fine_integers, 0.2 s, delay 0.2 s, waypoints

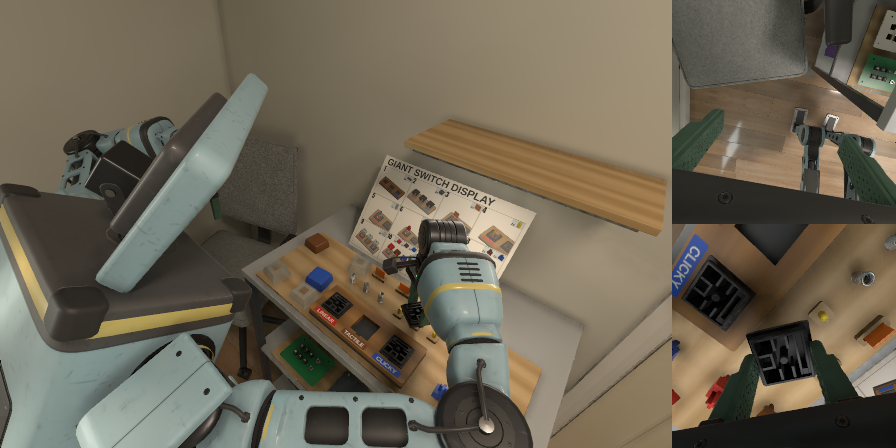R 527 -336 92, 0 0 -100, 57 82 0, 49. L 383 309 122, 0 0 -100, 0 -100 0, 110. Base. Camera 58 -479 658, 61 52 -60, 67 -74 5
52697,-33635,9160,9375,29940,20,4905,38306,30864,12152,31411,20,-4,11000,0,0,0

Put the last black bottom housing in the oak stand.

46658,-28043,8682,18959,25023,-3,4605,38348,30908,12169,31410,26,10,11000,-47,-16,3
